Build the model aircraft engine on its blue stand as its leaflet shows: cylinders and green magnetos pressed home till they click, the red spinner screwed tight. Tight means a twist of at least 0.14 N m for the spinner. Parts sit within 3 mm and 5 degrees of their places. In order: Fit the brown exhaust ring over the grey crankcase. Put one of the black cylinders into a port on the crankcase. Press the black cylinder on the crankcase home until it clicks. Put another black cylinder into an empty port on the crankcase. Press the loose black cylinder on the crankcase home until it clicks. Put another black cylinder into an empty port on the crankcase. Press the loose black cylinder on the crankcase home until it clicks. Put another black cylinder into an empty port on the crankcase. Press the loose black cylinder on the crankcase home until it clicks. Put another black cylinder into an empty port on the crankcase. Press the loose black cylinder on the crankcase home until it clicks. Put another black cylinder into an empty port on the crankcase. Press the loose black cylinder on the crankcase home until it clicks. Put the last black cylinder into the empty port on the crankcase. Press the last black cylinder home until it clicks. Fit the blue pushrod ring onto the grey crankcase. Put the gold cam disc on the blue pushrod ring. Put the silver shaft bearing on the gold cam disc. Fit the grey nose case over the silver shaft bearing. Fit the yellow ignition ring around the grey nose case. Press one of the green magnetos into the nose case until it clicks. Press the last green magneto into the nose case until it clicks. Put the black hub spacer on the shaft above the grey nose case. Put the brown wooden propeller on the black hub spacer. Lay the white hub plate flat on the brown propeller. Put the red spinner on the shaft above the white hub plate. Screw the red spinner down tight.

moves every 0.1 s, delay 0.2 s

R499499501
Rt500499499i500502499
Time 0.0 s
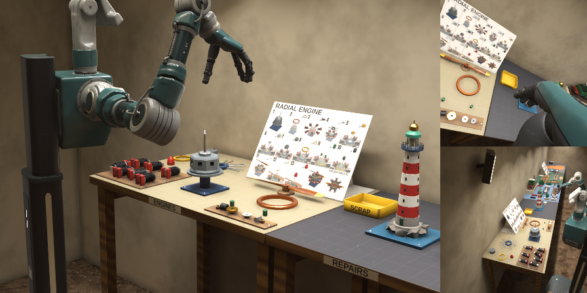C512 R502547689500600500588500548096t515488623i521606624m504606625r487607622l472604602e459568641

R498500501t500492497i500509496m500505498r500503499
Rt500484491i500519489m500514492r500510495l499505497
Rt500480487i500521485m500520486r500517489l499510493
Rt498485487i500517486m500514489r500517487l498516486
Rt500492492m500511491r500510491l499513488
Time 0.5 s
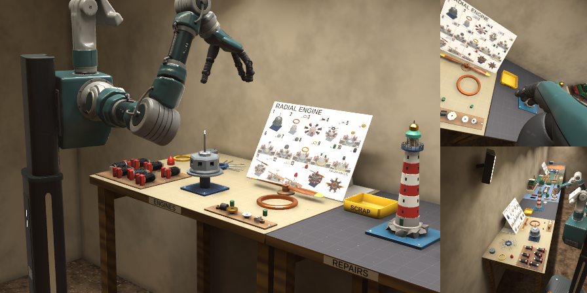C512 R502547689500600500588500548096t515480620i521613621m504612622r487611620l472606601e459568641

Rt500496495r500508493
Rt501498498m500503497l500505494
Rl499504495
R499499501
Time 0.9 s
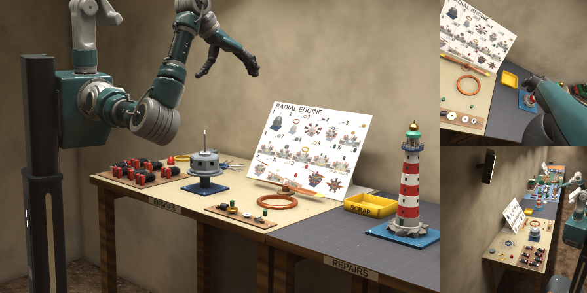C512 R502547689500600500588500548096t514465607i521629608m504629610r487627608l470620589e459568641

R499499501500500499500
R500498502499499498500
R501497502499499497500
R501497503499498497500
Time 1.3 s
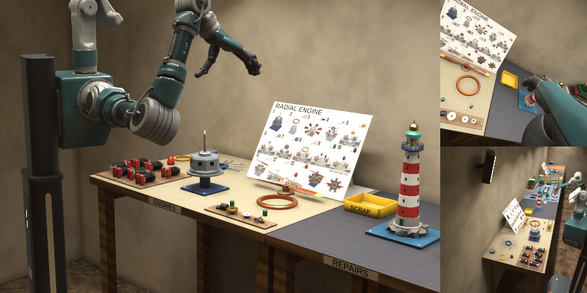C512 R502547689500600500588500548096t515463606i521630607m504630608r487631605l469625584e459568641

R501496504499498496500
R502495505498497494500
R503494506498497493500
R504493506497497492500
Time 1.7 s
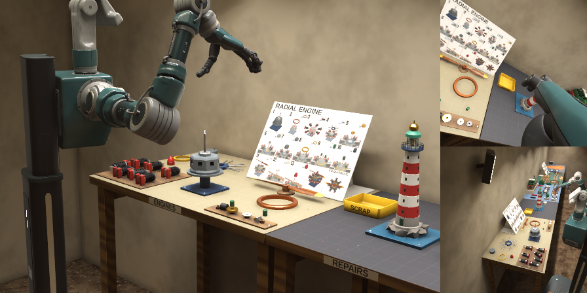C512 R504546690505600499586497550096t515463606i521630607m504630608r487631604l469625584e459567641

R505491506497496491500
R505490507496496490500
R505489507496496488500
R505488508496495487500
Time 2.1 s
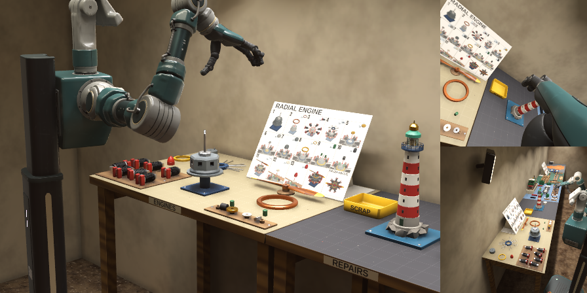C512 R506543692517599495583489555096t515463606i521630607m504630608r487631604l469625584e460566641

R505486508495495487500
R504485508494495486500
R504484508493494485500
R504482508492494484500
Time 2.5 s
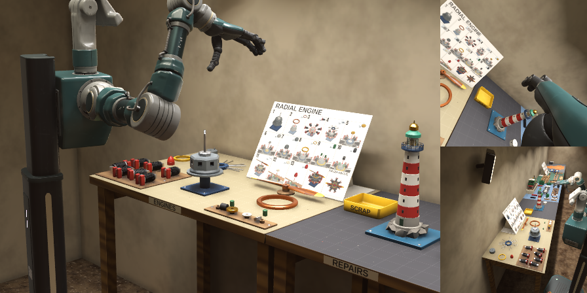C512 R510538695535593490576478561096t515463606i521630607m504630608r487631604l469625584e460564641

R503480509492495483500
R502479509491495482500e499500499
R501478508490495481500
R501476508490495480500
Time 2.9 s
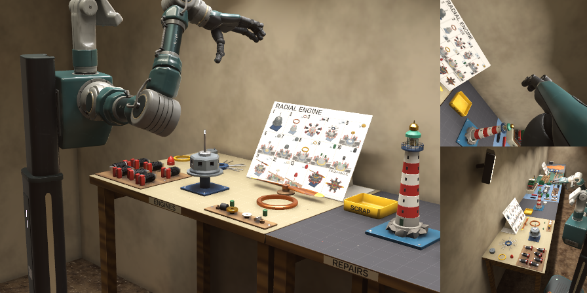C512 R513530698556581484564469570096t515463606i521630607m504630608r487631604l469625584e460562642

R499475508489495479500
R497474507488496479500e498501499
R495474508487496479500e496501497
R495475509486496478500e495502496
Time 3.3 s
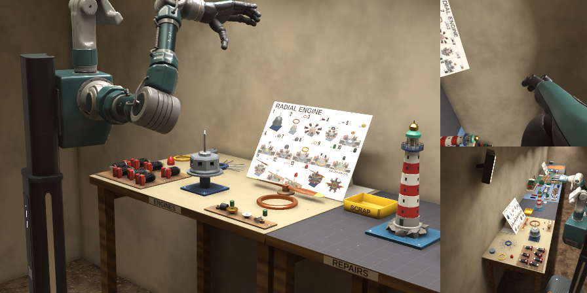C512 R515519701578558479549464579096t515463606i521630607m504630608r487631604l469625584e460561642

R500482514487495480500e496504497
R508495520490493485500e501509499
R517510527493490492500e507512501
R522521534494488497500e510512503
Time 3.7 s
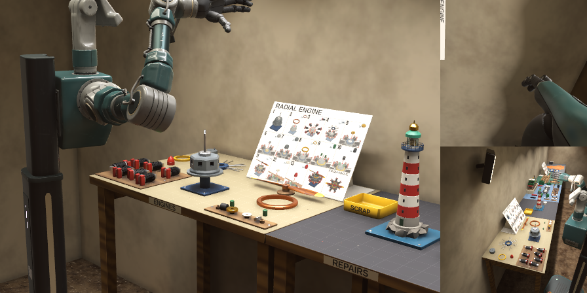C512 R514508705593527476533467589096t515463606i521630607m504630608r487631604l469625584e457560640

R523526540495487498500e514514506
R519529543496487498500e513514506
R515530546496486499500
R511530548496485499500
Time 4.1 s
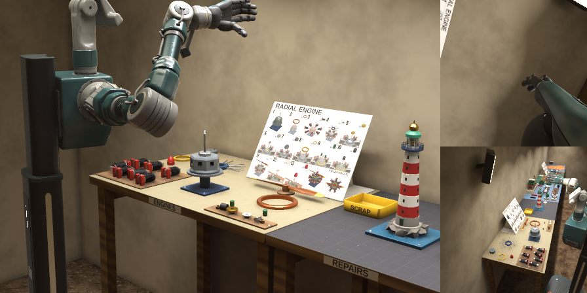C512 R523514719598518489515474595096t515463606i521630607m504630608r487631604l469625584e459562641

R506529549496484497500e550551532
R504524551496484491500
R505512563493481478500
R503494557491484465500e515501511
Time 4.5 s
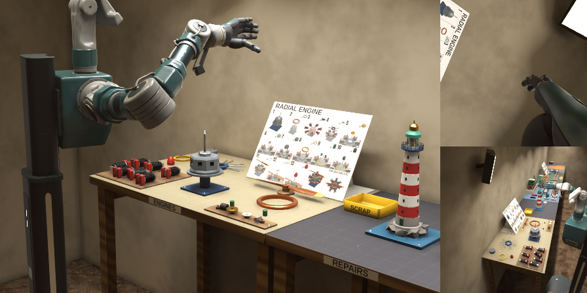C512 R529527735599516505498479598096t515463606i521630607m504630608r487631604l469625584e459561641

R494482530492490458500
R483479516491491454500
R478490518488490454500
R475499522486489455500
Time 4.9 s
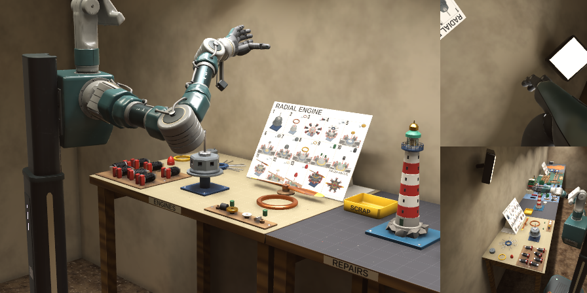C512 R530525757593474527471497596096t515463606i521630607m504630608r487631604l469625584e473574651

R467507523486487457500e494489495
R462512521486485460500e498497498
R459519521484481462500
R464518518485480467500
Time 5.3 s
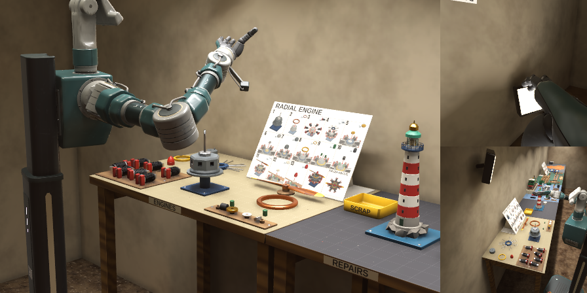C512 R518521765555431547467534588096t515463606i521630607m504630608r487631604l469625584e471572649

R469516514485481471500e511505510
R471519512483484469500e513504512
R472523510482487463500e512499511
R473524508483489457500e510492509
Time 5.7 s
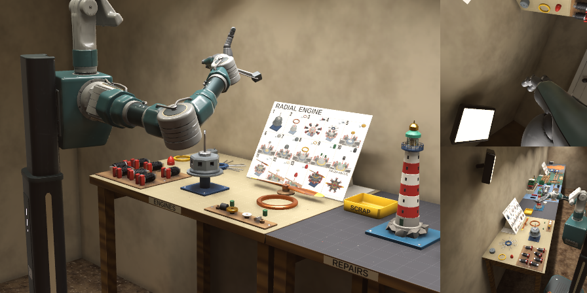C512 R500529774502429571472567568096t515463606i521630607m504630608r487631604l469625584e474573652

R477525506486490455500e508487506
R482525503487490457500e506487505
R488525499487490460500
R494525496487490462500
